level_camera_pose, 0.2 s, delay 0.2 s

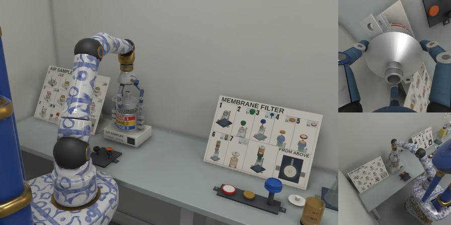R -175 527 1359, 1 100 1, -100 1 -7, 108, tips 0 -62 147, 53 30 147, -54 31 147. Base. Camera 724, 2 39 92, 100 -4 0
R456632590501600501400501493108t500500500i500500500m500500500 B500500500

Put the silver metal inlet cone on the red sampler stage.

R456634590501600500400501493093t500525499i467482496m533481496
